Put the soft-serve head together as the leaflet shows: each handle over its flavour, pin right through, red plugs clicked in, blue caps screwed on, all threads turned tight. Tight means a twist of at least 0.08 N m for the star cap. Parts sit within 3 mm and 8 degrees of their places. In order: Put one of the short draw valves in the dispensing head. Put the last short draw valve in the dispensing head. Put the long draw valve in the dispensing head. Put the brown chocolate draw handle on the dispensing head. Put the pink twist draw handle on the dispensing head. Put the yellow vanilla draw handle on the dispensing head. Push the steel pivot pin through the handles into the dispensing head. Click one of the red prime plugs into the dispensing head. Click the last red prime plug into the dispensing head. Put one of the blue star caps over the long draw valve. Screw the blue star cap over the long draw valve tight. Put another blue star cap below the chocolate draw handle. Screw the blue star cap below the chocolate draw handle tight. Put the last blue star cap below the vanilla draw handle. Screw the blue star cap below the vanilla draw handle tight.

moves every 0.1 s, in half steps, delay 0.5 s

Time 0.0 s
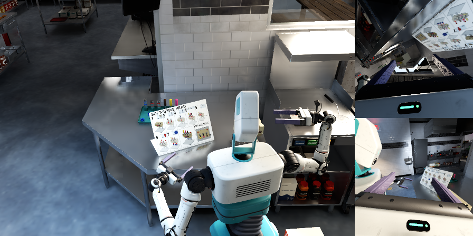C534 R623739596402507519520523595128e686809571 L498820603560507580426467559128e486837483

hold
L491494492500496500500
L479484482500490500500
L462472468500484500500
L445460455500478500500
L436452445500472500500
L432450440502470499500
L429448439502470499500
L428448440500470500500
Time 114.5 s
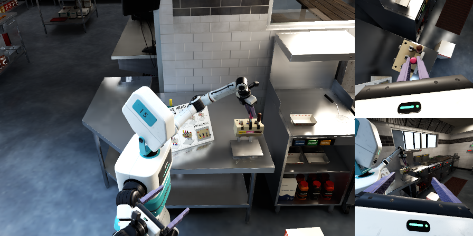C534 R489739458566507575572523435128e436809416 L607772651535592520551500414021e522752653

hold
L499500498500502500510
hold
hold
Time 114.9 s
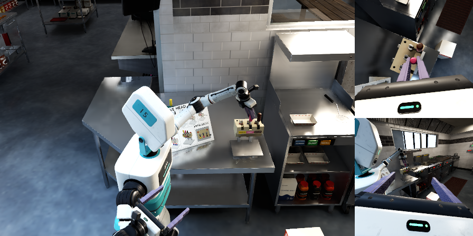C534 R489739458566507575572523435128e436809416 L607778651534592521551500414021e521754654

hold
hold
hold
L498492501
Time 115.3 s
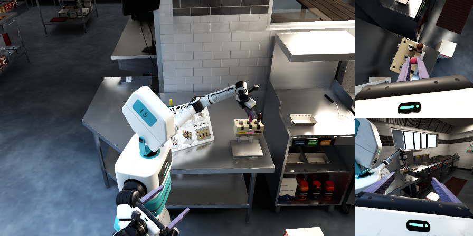C534 R489739458566507575572523435128e436809416 L607778651535592521551500414021e521754655

L495476497
L492458496
L490444495
L484448508500498500500
L478460528500496500500
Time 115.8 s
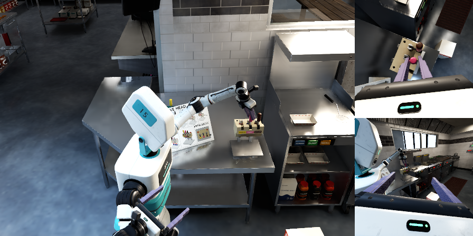C534 R489739458566507575572523435128e436809416 L607778651535592520550500414031e521754655

L469480554500494500500
L465502574500490500500
L464516583502490499500e462514538
L465518581503492501500
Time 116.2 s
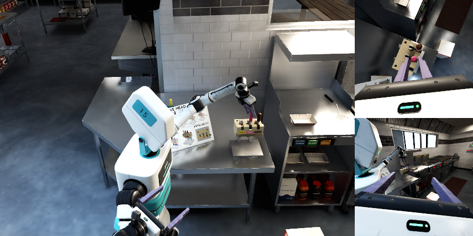C534 R489739458566507575572523435128e436809416 L606771650535592520550500414031e522751653

L471514566500492500500
L480510547
L488506529500498500500
hold
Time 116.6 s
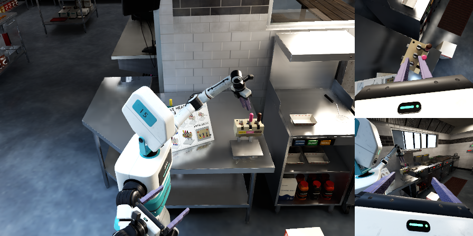C534 R489739458566507575572523435128e436809416 L599765661534592522554500416031e519751656

hold
hold
B498500498
B491500493
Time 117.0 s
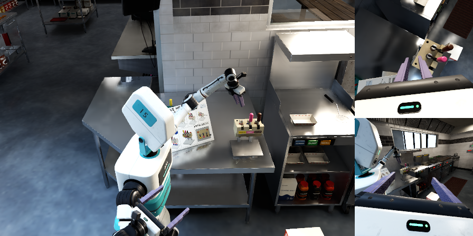C534 R489739459566507575572523435128e436809416 L592768675533592523559500419031e512754662

L498500501 B482500487
B474501480
L496498499 B466501473
R498500501 B458501466
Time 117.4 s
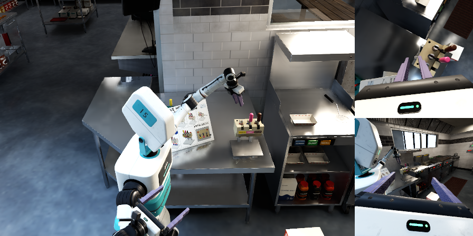C534 R489739458566507575572523435128e436809416 L592768677533592524559500419031e511754662

L499498498 B451501461
B445502457
B440503453
B437503450
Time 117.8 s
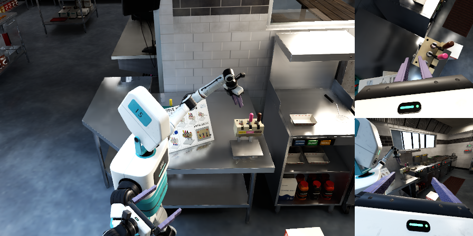C534 R482739459568507573570523433128e425809418 L590768674533592523557500418031e509754661

R498498501 B434503448
L500500500 B433504446
L500500500500500500500 B433504446
B434503447
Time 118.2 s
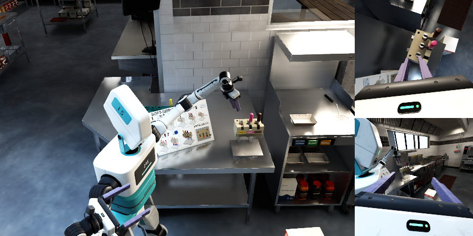C534 R449739461577507564561523424128e390809428 L584768661536592518546500411031e503754659

B435503449
B439503451
B444502455
B449502460
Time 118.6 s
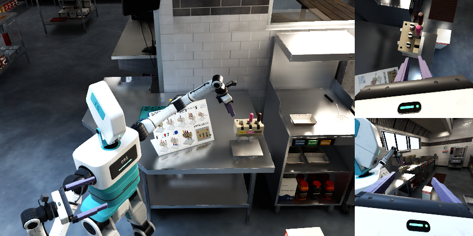C534 R408739471586507551548523415128e344808448 L574768647538592513531500405031e493754658

R504502499 B455502465
B462501470
L503502501 B471500476
B479500483
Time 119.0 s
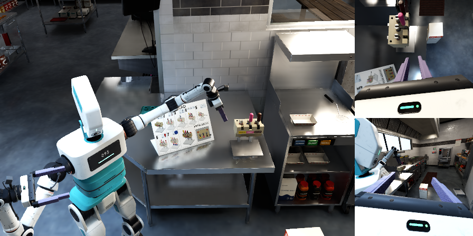C534 R369739488593507536534522409128e303808474 L561768634540592506515500401031e484754658

L503502501 B488500490
R504500499 B496500498
B499500507
B499500518
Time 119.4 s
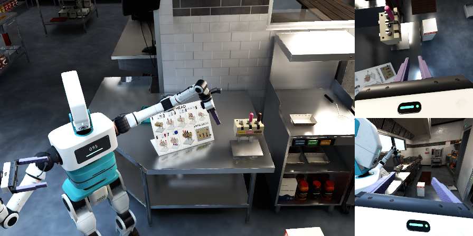C534 R345739503596507525523522405128e277809497 L551768627540592502504500400031e477754659

B497500529
L499500504 B495500539
R503500501 L499500504500498500500 B494500549
B494500557
